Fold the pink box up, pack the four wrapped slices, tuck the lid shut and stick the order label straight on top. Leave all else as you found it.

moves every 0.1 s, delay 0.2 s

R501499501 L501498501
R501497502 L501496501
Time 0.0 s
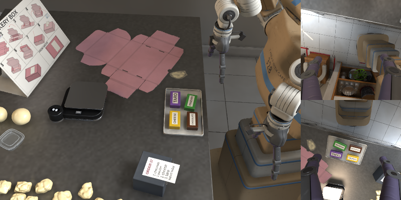C546 R562706496500600500515500401126t500426646i500574647e595639545 L586711402500600500485500599126t500575646i500426647e640640389

R502491502e498496497 L501491501e503487507
R502483502e496489496 L502484502e506475511
R502477501e498484494 L502476502e506470512
R501473501e502483491 L501472502e503471511
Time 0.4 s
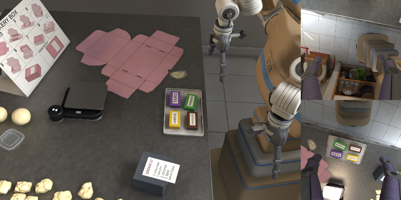C546 R562703496500600500515500401126t500426646i500574647e595638544 L586708402500600500485500599126t500575646i500426647e641638390

R501472501e504482491 L500471501e501474508
R501477501e502483494 L501476501e499478502
R501480501e499483496 L501479501e499480499
R501479502e499483496 L501479501e498480499
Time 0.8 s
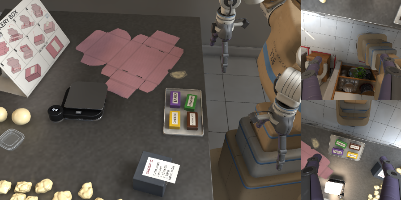C546 R562692496500600500515500401126t500426646i500574647e595630542 L586697402500600500485500599126t500575646i500426647e643625395

R501478502e500483495 L501477501e498479500
R501477501e500482495 L501476502e498479500
R501478501e500481496 L501478502e497479500
R501481502e498481499 L500480501e497480498
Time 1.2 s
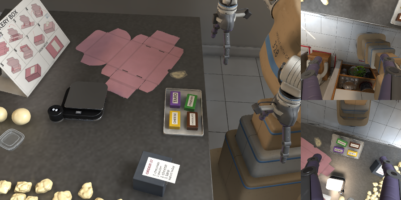C546 R562683496500600500515500401126t500426646i500574647e595622541 L586688402500600500485500599126t500575646i500426647e643616395

R501486502e494483502 L500485501e497483496
R501493502e495492501 L501492502e497491497
hold
hold
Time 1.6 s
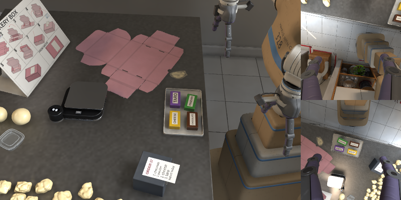C546 R562676496500600500515500401126t500426646i500574647e594614541 L586681402500600500485500599126t500575646i500426647e643608394

L501498501
hold
hold
Re502498501
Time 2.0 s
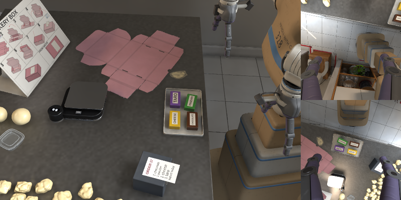C546 R562676496500600500515500401126t500426646i500574647e594613541 L586681402500600500485500599126t500575646i500426647e643607393

Re505495504
Re507493505
Re507493505
hold
